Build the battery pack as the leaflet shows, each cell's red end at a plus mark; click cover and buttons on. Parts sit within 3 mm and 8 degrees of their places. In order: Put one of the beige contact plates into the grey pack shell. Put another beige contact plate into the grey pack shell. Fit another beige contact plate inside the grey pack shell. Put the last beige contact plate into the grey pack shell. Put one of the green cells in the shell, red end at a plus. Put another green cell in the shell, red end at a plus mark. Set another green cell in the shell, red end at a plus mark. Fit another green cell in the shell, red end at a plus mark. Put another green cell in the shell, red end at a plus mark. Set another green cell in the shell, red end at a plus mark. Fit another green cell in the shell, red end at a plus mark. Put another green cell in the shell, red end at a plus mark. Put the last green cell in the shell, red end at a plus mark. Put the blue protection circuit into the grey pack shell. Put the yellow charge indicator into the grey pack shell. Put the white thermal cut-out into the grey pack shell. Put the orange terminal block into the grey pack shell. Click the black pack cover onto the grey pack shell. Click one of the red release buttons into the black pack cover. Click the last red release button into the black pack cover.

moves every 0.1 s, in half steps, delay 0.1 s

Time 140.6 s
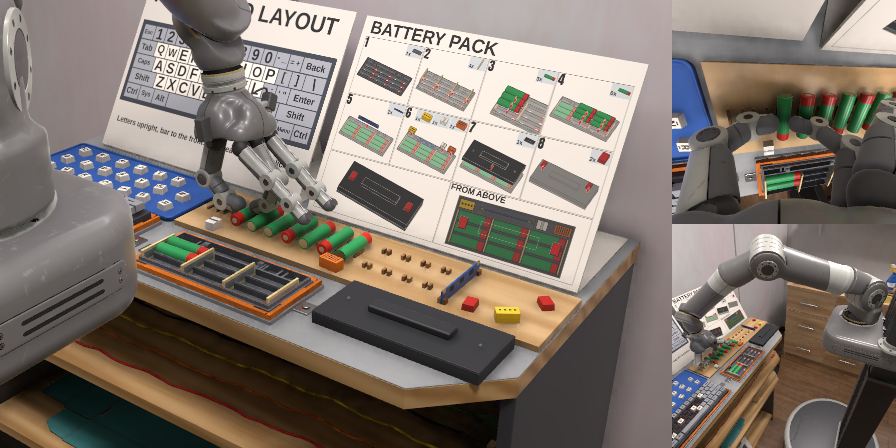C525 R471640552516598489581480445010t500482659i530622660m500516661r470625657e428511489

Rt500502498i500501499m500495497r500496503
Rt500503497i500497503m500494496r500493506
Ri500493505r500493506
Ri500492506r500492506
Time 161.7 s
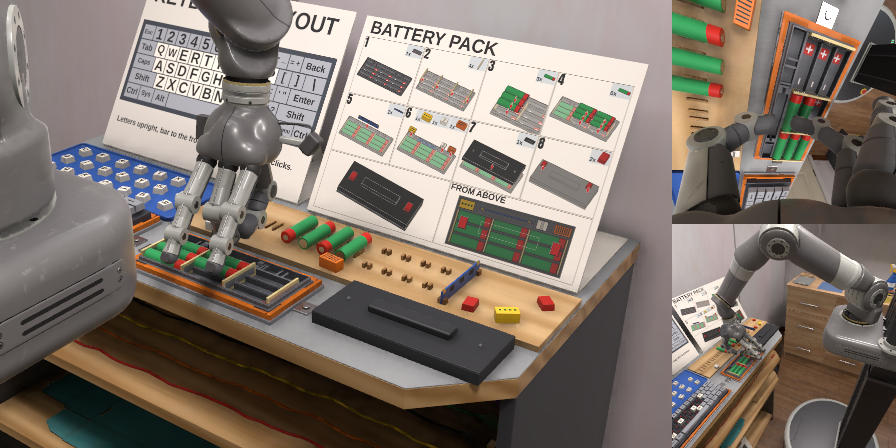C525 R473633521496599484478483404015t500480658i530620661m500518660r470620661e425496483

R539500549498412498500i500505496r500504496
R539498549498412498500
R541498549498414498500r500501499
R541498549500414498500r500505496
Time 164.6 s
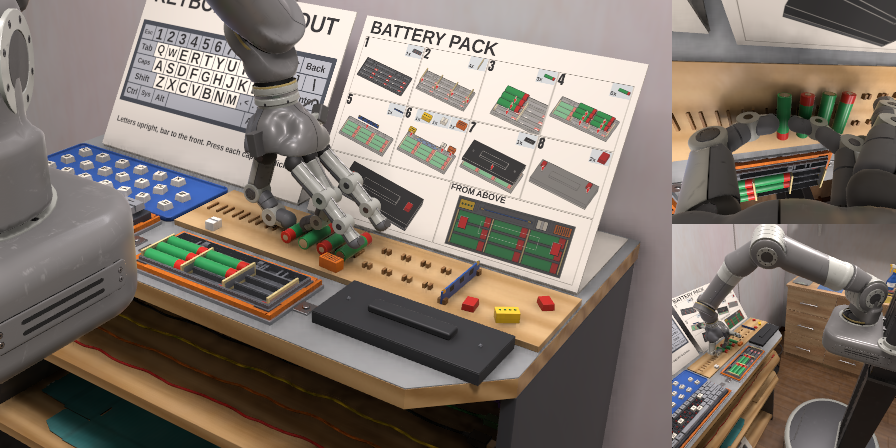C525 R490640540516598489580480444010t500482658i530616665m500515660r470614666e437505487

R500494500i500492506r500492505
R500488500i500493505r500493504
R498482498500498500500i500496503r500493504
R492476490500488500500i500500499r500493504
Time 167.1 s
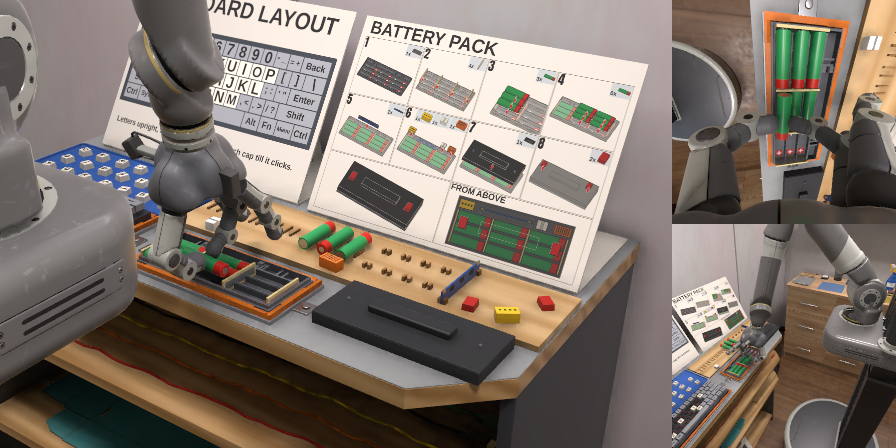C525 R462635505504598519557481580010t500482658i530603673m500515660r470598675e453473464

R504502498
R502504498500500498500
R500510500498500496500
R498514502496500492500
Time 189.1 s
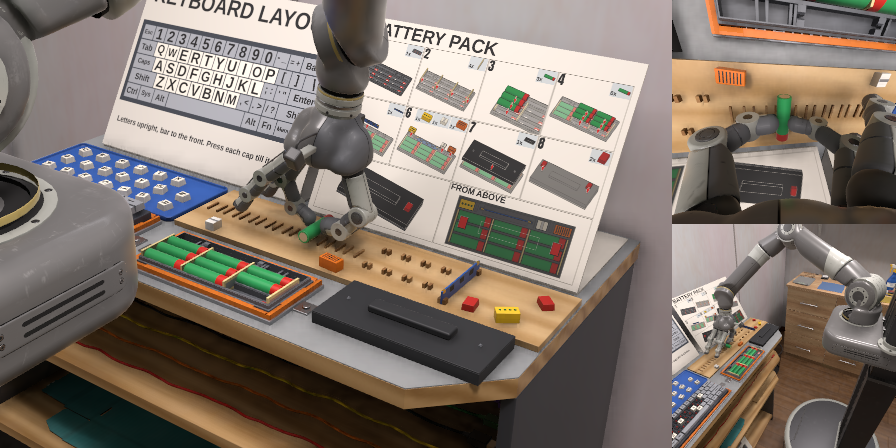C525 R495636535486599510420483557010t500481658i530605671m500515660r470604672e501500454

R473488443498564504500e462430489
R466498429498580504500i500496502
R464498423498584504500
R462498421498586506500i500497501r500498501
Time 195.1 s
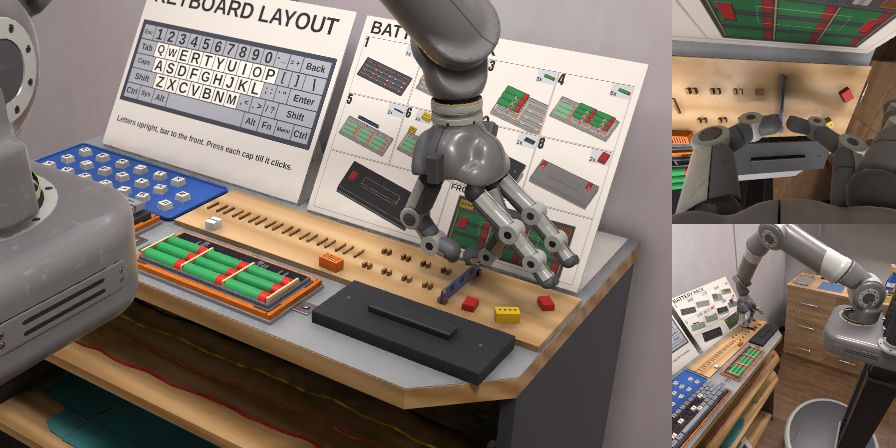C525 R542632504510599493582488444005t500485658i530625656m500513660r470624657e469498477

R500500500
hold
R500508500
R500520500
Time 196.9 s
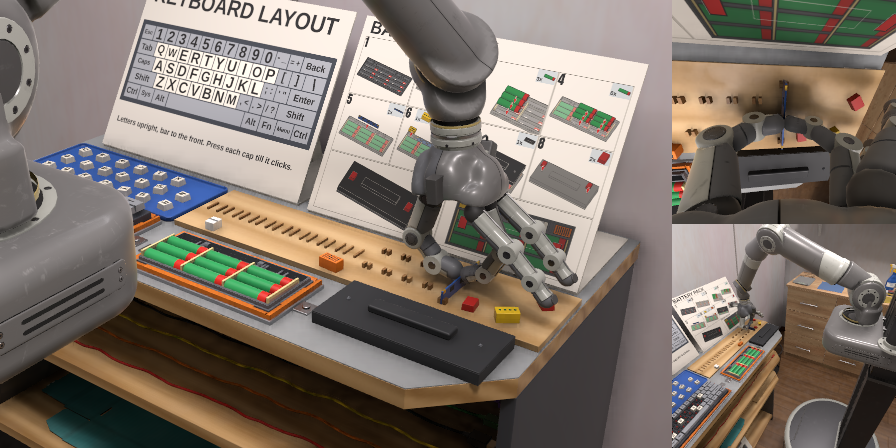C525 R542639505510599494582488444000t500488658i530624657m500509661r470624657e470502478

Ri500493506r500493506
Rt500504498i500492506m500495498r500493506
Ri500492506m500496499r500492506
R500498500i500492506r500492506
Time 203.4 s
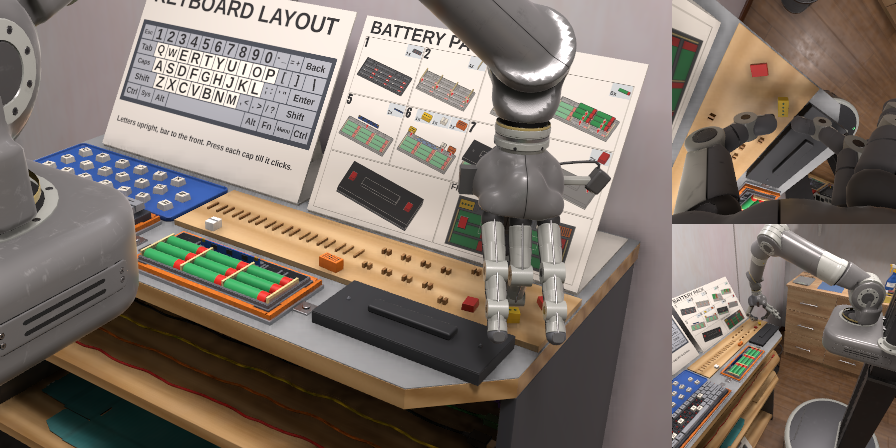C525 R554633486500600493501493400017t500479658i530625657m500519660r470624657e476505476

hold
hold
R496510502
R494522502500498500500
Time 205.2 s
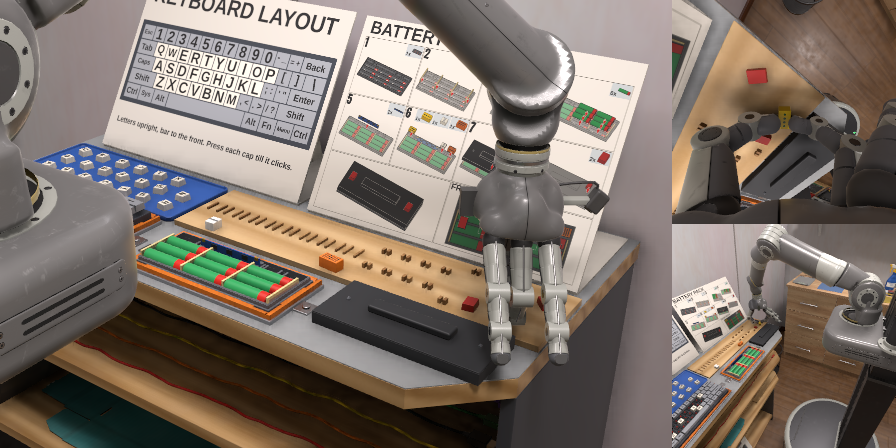C525 R553639486500600493502493400008t500484658i530625657m500515661r470624657e477508478

Ri500493506r500493506
Rt500503498i500493506m500494497r500492506
R500498500i500492506r500492506
R500496500i500492506r500492506
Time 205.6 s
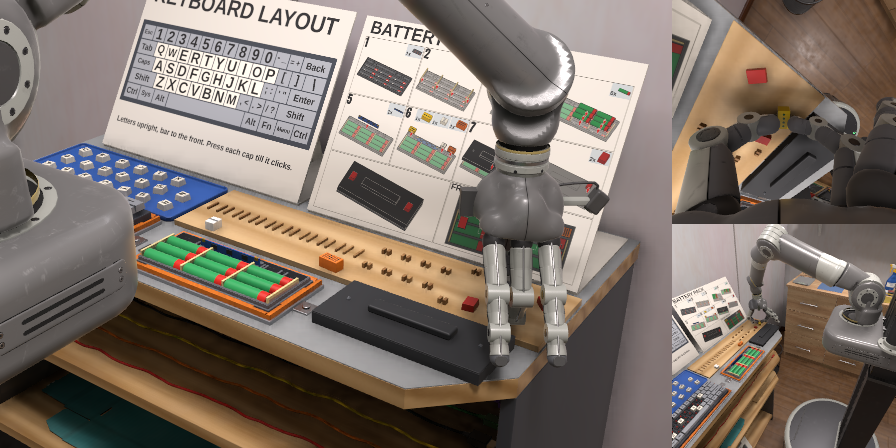C525 R553639486500600493502493400008t500483657i530618663m500514660r470617663e477508478

R500492500i500492506r500492505
R500486500t500504498i500492505r500492505
R490478504500502500500i500492505r500492505
R474474511500504500500r500492505
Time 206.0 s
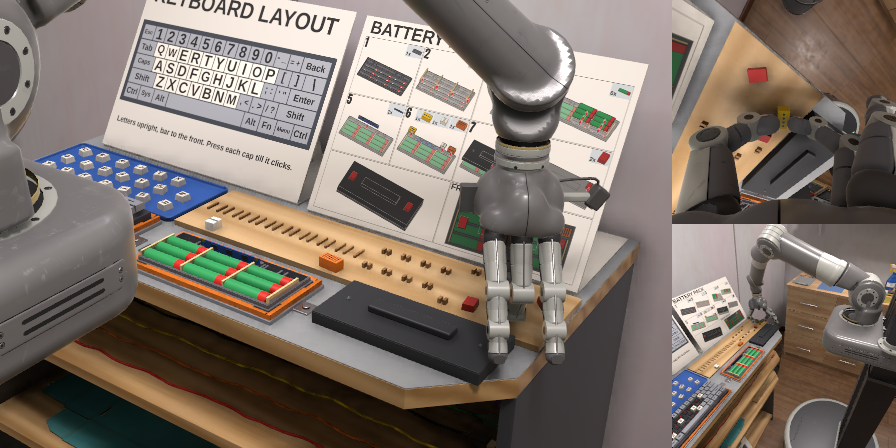C525 R553637486500600493502493400008t500483658i530608670m500514660r470607669e476506477

R444478523498510500500i500493504r500492505e444482515
R409490540498516500500r500492504e419486526
R385498552498520500500
R381498553496520500500i500497501
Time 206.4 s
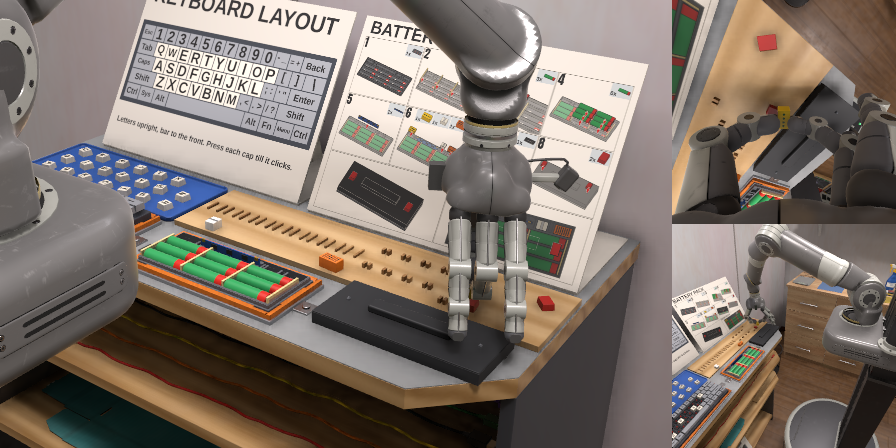C525 R538634493499600493492493401008t500483658i530601674m500514660r470598675e460502482

R381500551496520500500i500497501r500497501
R381502553498520500500
R379500553498520502500i500496501
R381500553498522502500
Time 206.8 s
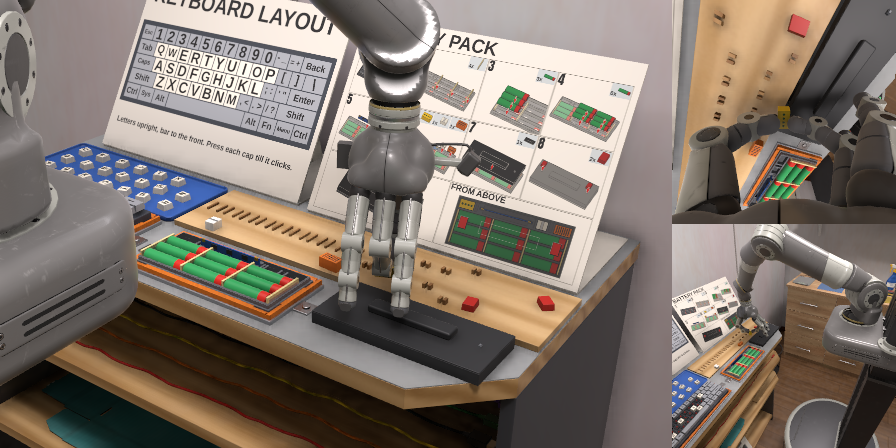C525 R511634505499600491477491403008t500483658i530598675m500514660r470595676e439501485

R381500553498520502500
R381500553496520502500
R381500553496520502500
R381502553498520502500
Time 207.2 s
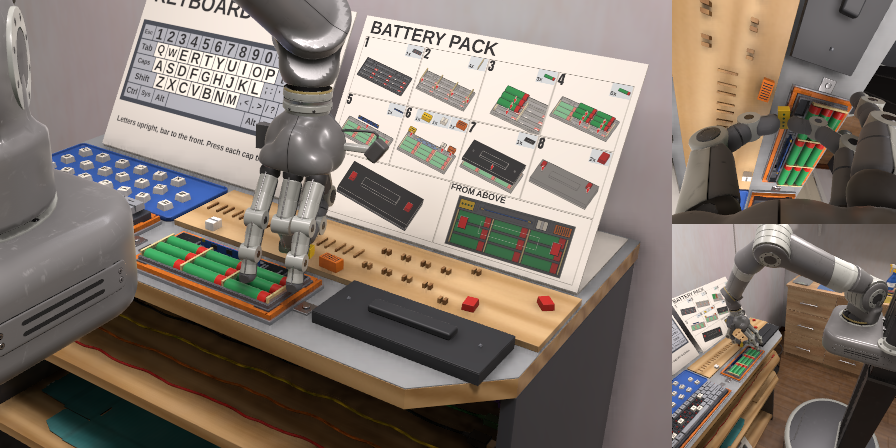C525 R485633517496599489461489409008t500483658i530594676m500514660r470594676e420503485

R381502553498520502500
R383500551498520502500
R399500544500518502500
R431500530500512502500
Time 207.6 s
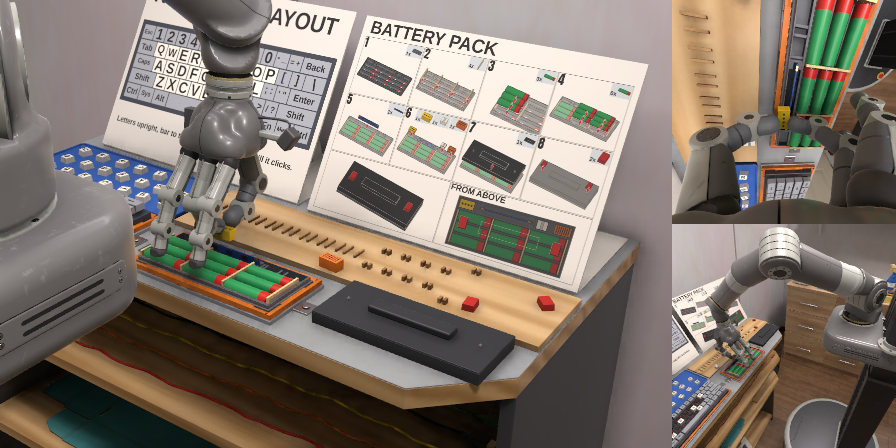C525 R459634529494599489448487416008t500483658i530594676m500514660r470594676e404506482

R466500515500506502500
R490500504
hold
hold
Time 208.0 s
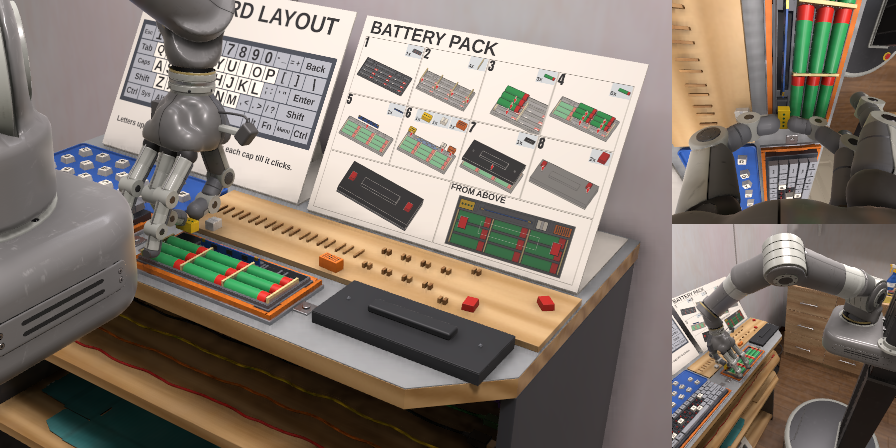C525 R452634532493599489444487418008t500483658i530594676m500514660r470594676e402507482

R500508500
R500518498500498500500
R500518498
R500510500
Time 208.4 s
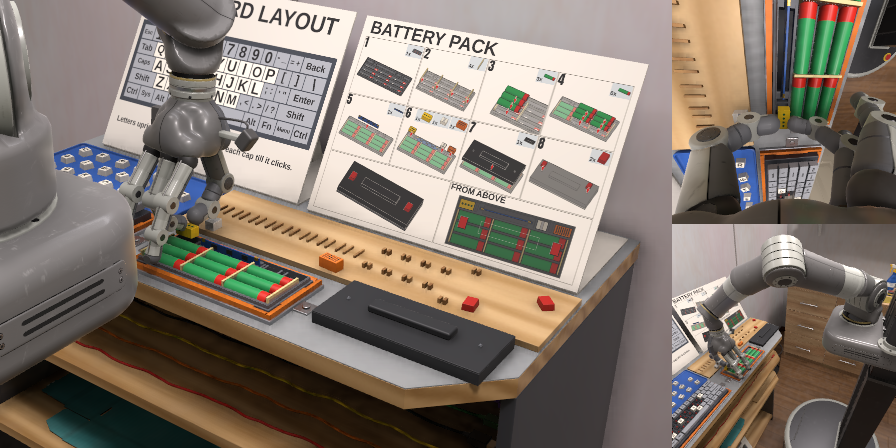C525 R452637531493599489445487418008t500483658i530594676m500514660r470594676e402508483

R500504504
R500502506
R498504504
R500508500
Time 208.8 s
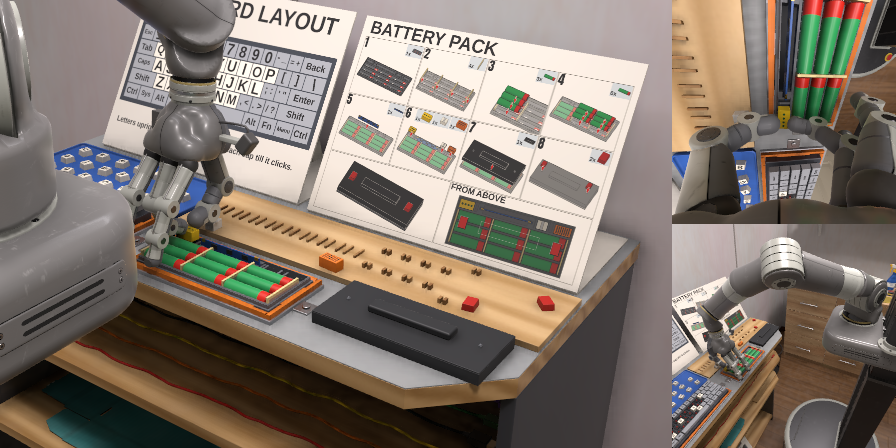C525 R452637532493599489445487418008t500483658i530594676m500514660r470594676e402509483

R500508500
R500506500
R500504498
hold
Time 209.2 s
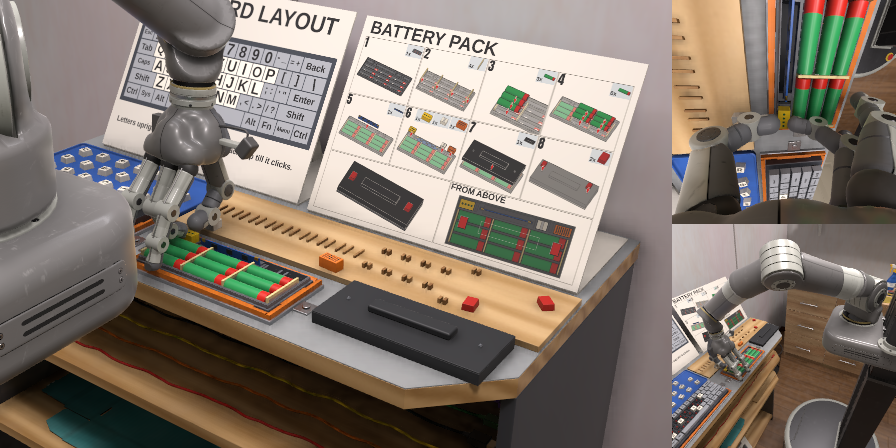C525 R452639532493599489445487418008t500483658i530594676m500514660r470594676e403510483

hold
Rm500496499
Rt500501500m500499500
Rt500499500m500501500
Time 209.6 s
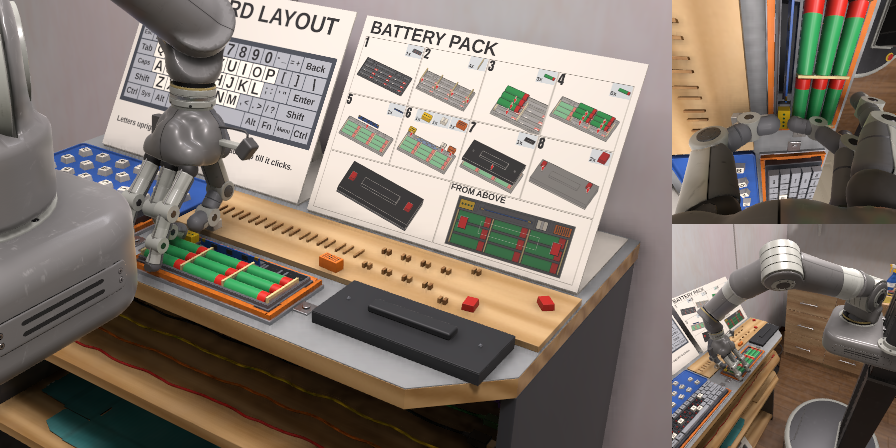C525 R452639532493599489445487418008t500483658i530594676m500515660r470594676e403510483

Rt500497500m500502500
hold
Rt500498500
R500498500i500502499m500502500r500502499
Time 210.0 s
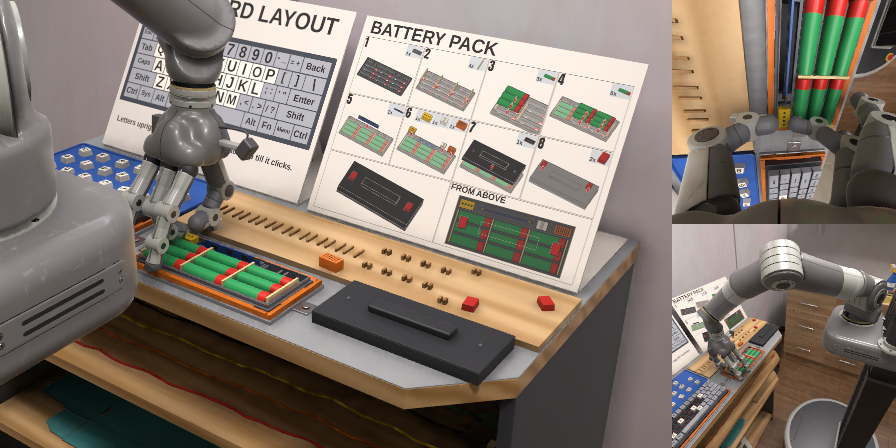C525 R452639532493599489445487418012t500481658i530594676m500515659r470594676e403510483

R500492500
R502484500500498500500i500504498r500504498
R502476504500488500500i500513493r500514493
R504472508500472500500i500516491r500517491
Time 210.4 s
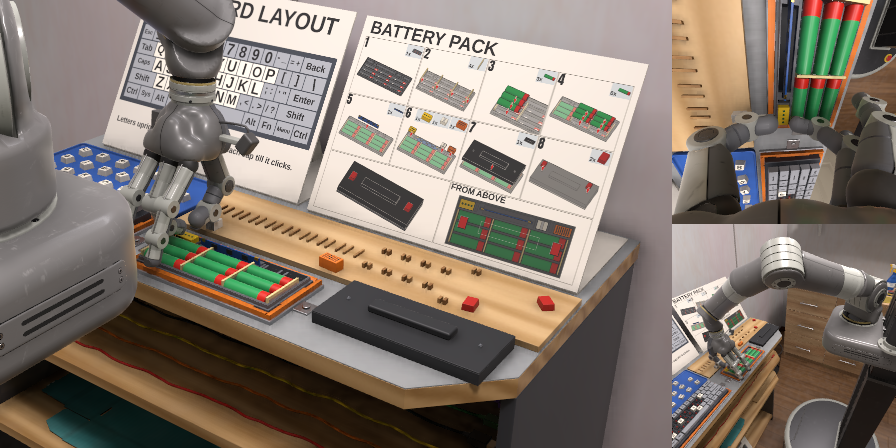C525 R452636532493599489448487416013t500480658i530599674m500517660r470599674e403508483

R508482516502446500500i500520488r500516490
R512494522504424498500r500515489
R513498524504414498500i500510493r500512490
R513500524504412500500i500508494r500510492
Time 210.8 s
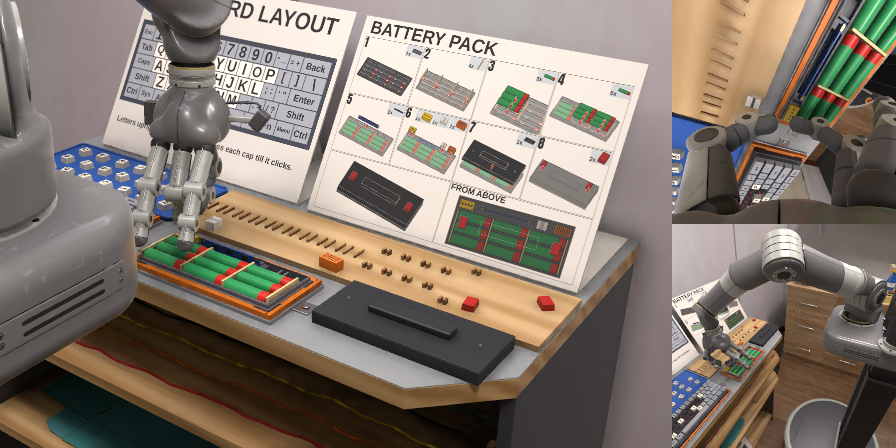C525 R455633536500599489497489401014t500480658i530618662m500517660r470619662e406504482

R515500524504414502500i500506495
R515498524504414502500
R512500522504412502500
R510500522504418502500i500503497
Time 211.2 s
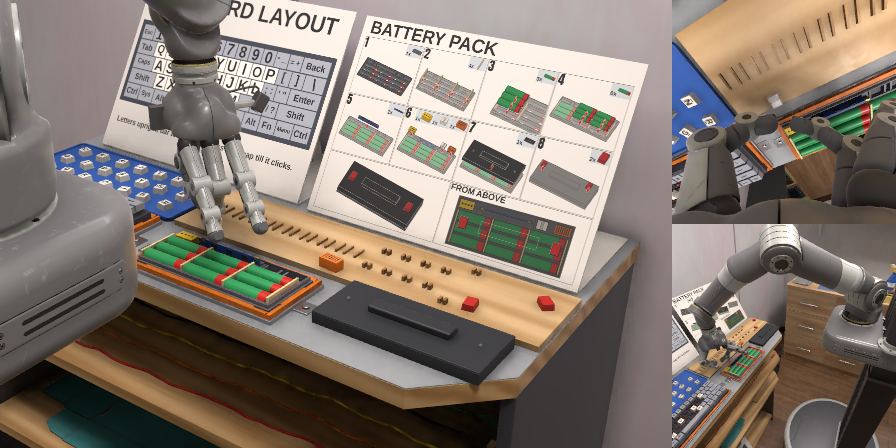C525 R458633542505600493561492421014t500480658i530621660m500517660r470625657e414501483

R510498516502438502500
R508498510502464500500
R502500504502484500500
R500500500
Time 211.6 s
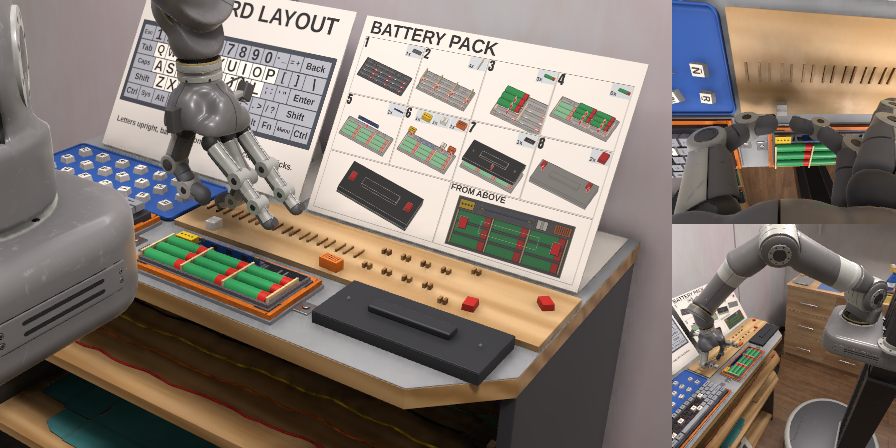C525 R460633544506600496583493445014t500480658i530622659m500517660r470625657e418499483

R500500500500500500500
hold
R500502500t500498500m500502500
R502510500500498500500
R502522500500496500500
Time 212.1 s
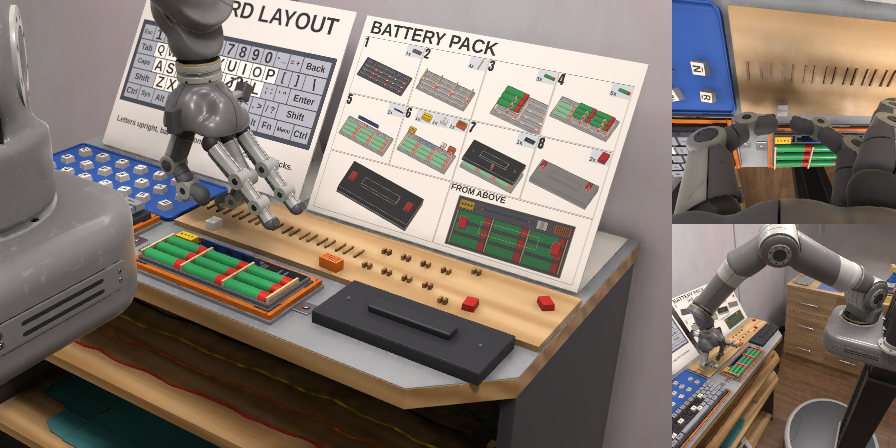C525 R460634544506600496583493445016t500479658i530622659m500518660r470625657e419499483

R500526500
R500522500
R500516500
R500510500
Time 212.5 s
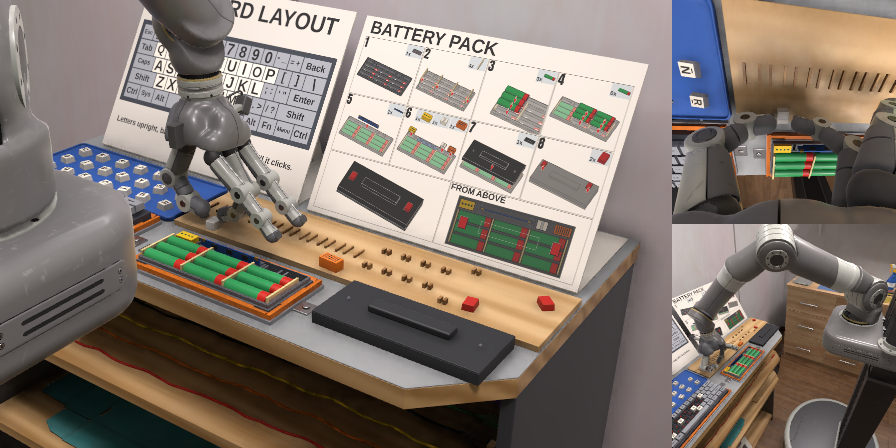C525 R460639544506600496584493446017t500478658i530622659m500519660r470625657e419503485

hold
R500502500
hold
hold
Rt500505500i500503498m500496500
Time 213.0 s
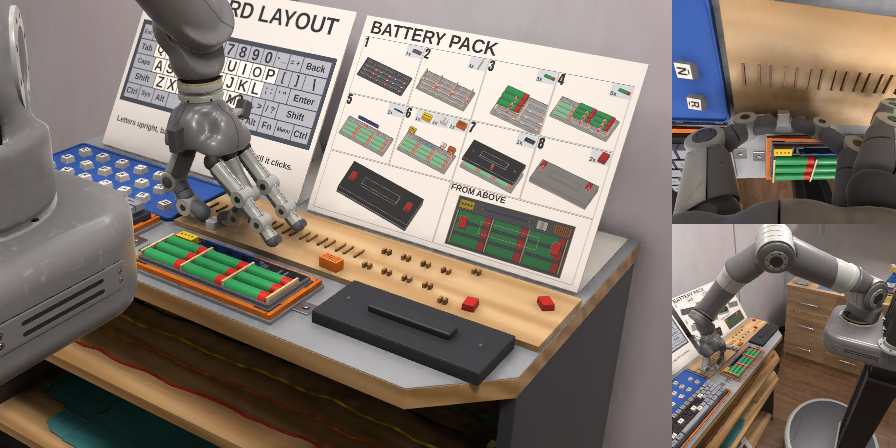C525 R460640544506600496584493446017t500478658i530622659m500519660r470625657e419503485

Rt500506500
Rm500496500
Rt500504500m500496500
Rt500499500m500499500
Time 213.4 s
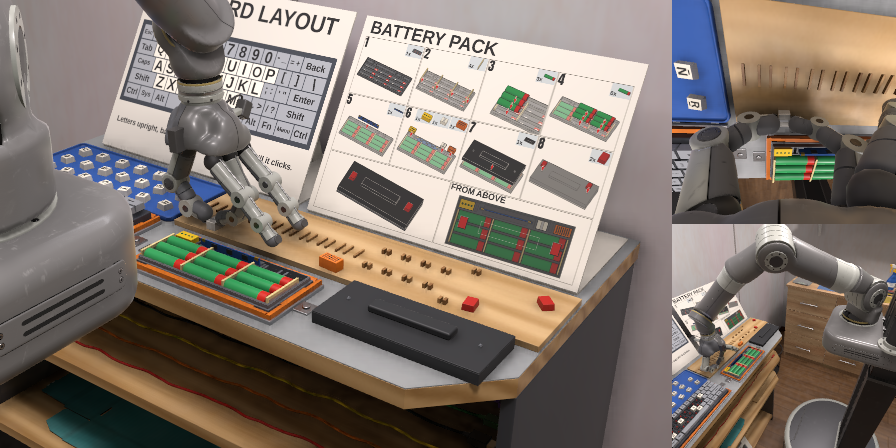C525 R460640545506600497584493446009t500483658i530624657m500516660r470625657e419503485

Rt500500499i500497503m500497498r500497503
Rt500501498i500493506m500496498r500493506
Rt500503498m500495498r500493506
Ri500492506r500492506
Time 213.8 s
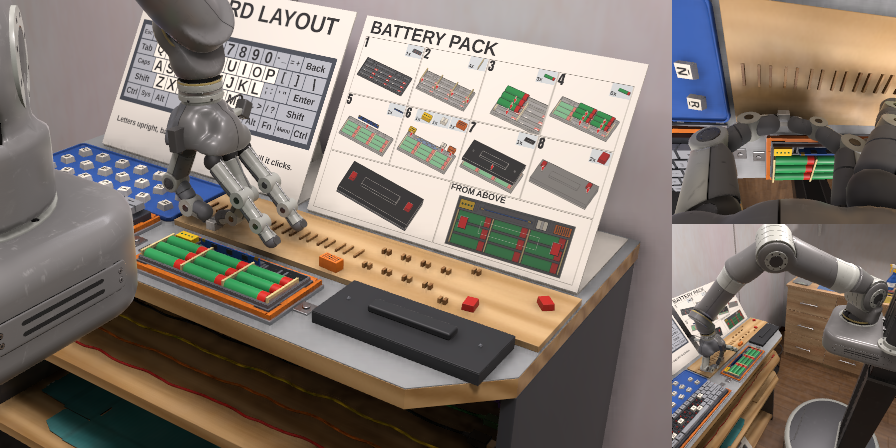C525 R460640544506600496584493446009t500483657i530619662m500515659r470619661e419503485

R500496500i500492506m500495498r500492506
R500494500i500492506r500492506
R500488500i500492505m500495498r500492505
R502482498500502500500i500492505r500492505
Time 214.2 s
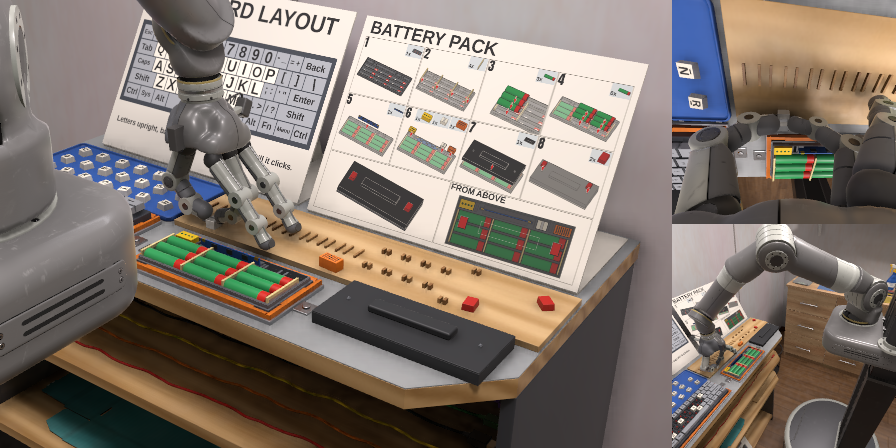C525 R460639544506600496584493446008t500483658i530610668m500514659r470611668e419502484

R508476492500512500500t500504498i500492505r500492505
R514474480498528500500i500492505r500492505
R527484461498554498500i500492504r500492504
R539494445498578498500
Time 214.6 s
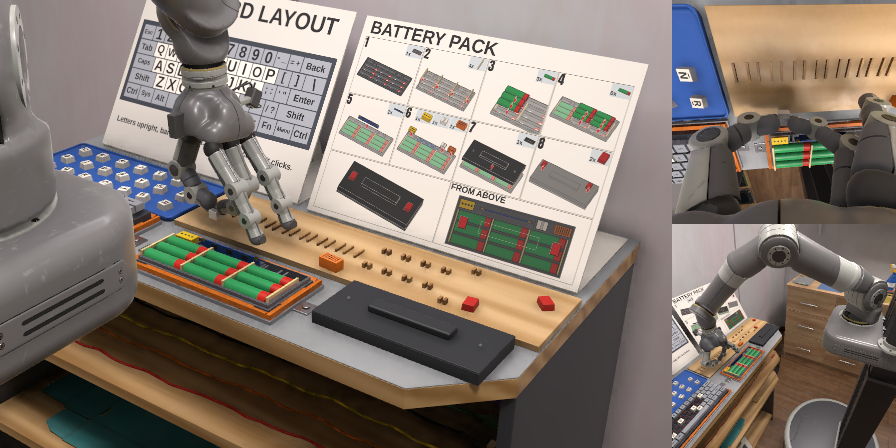C525 R463634540506600495569492428008t500483658i530601674m500514660r470601674e418499483

R545500437496588498500
R545500437496588498500i500496502r500496502
R545500437496588500500
R547500437496590500500
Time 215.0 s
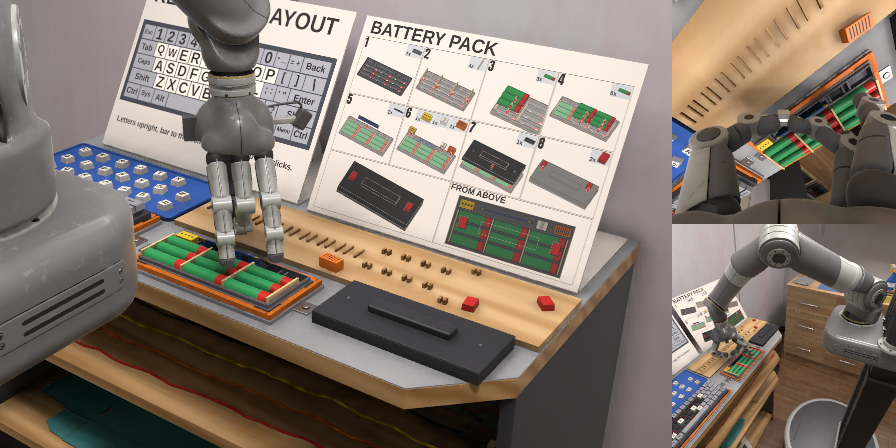C525 R472634526501600490508490401008t500483658i530596676m500514660r470596676e417499483

R547500437494588500500
R543500439494584500500
R531500455498562500500
R519500472498538502500
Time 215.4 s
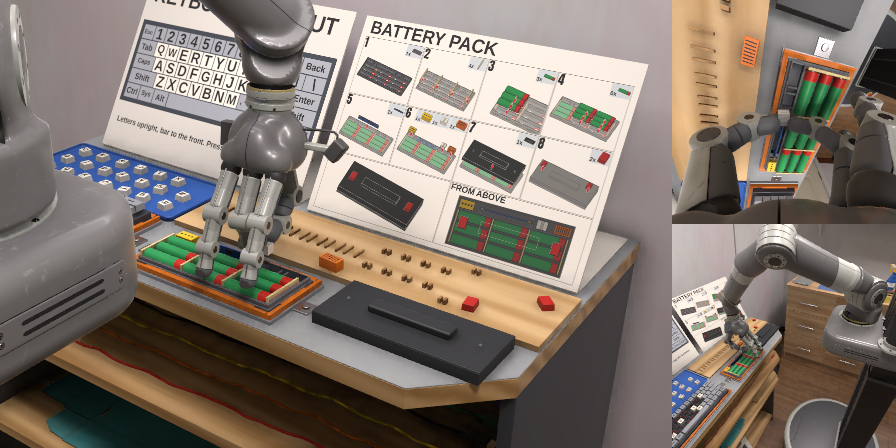C525 R481634513494599489451488414008t500483658i530595677m500514660r470595677e420501484

R510500486498518502500
hold
hold
hold
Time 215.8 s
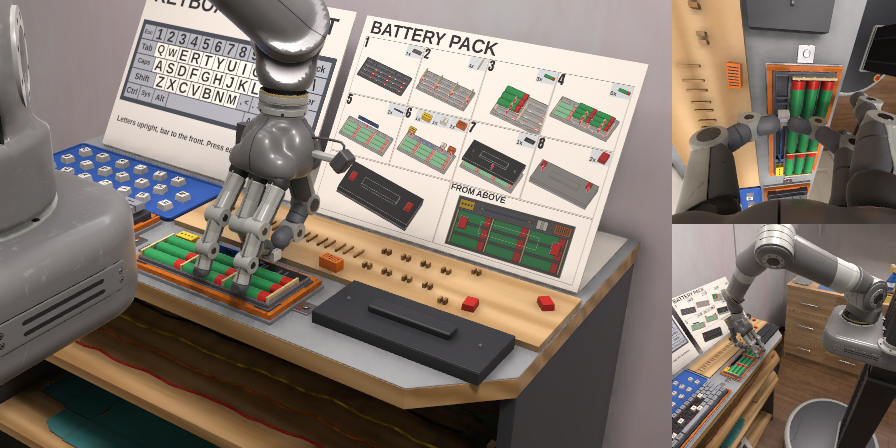C525 R482634511492599489444487418008t500483658i530595677m500514660r470595677e421501484

R500510500506498512500
R500520498512498522500
R504516498510498516500
R502508500506500506500
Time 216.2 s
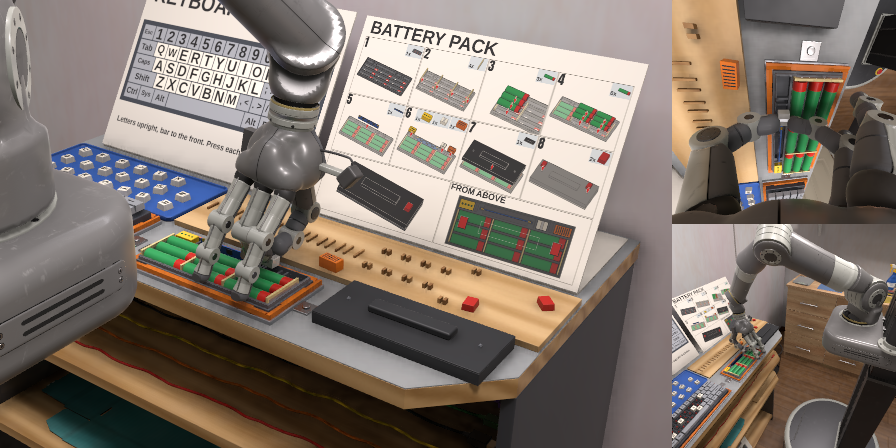C525 R482637511483598495446486417008t500483658i530594677m500514660r470595677e429500485

R496504502
R502504502
R504504502
R502504500
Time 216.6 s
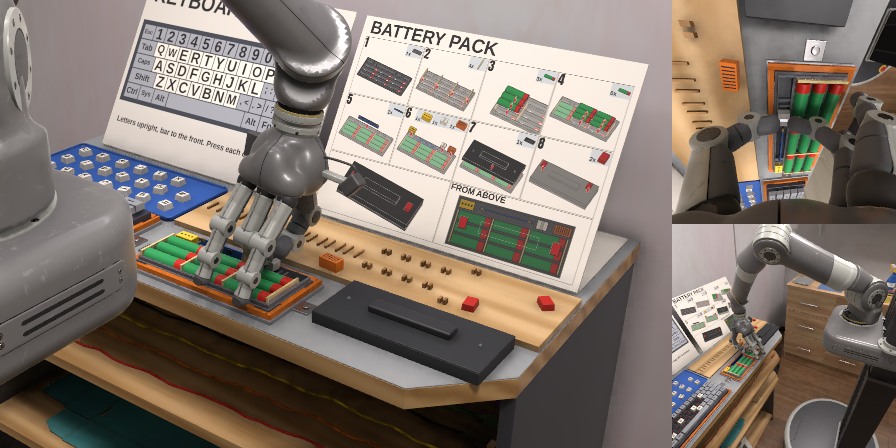C525 R482638512482598496446486417008t500483658i530595677m500515660r470595677e430501485

R502502498
R504502498498500498500
R500504500492500488500
R494504502486500478500
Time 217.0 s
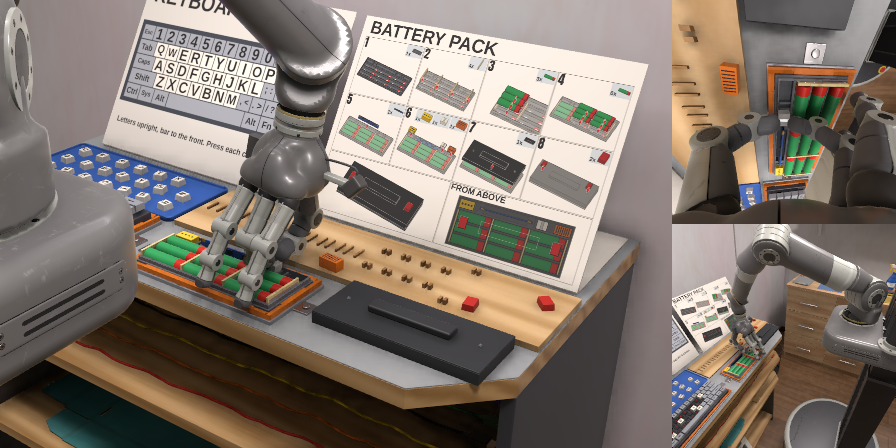C525 R482638512485599493445486417008t500483658i530595677m500515660r470595677e428502486

R494502502490500482500
R498500502496500492500
hold
hold
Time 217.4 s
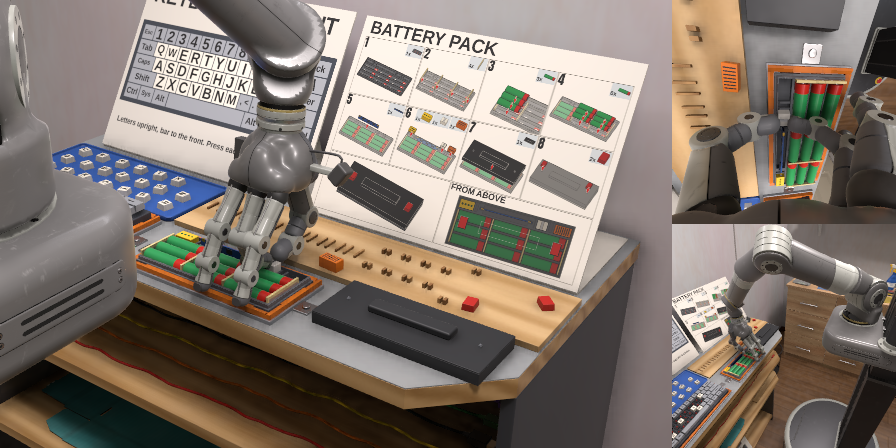C525 R482639512493599488444486418008t500483658i530594677m500515660r470595677e421505486

Rt500502499
Rt500501499m500498499
Rt500499500m500501500
Rt500498500m500503500
